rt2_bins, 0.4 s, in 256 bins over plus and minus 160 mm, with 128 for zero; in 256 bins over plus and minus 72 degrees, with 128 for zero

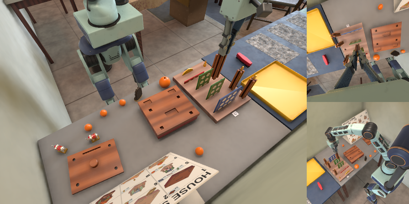R 522 248 256, 0 0 -100, -3 -100 0, 7. Base. Camera 804 -210 629, -50 29 -81, 54 84 -4

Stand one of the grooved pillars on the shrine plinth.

0 150 58 134 128 127 125 254 128 128 128
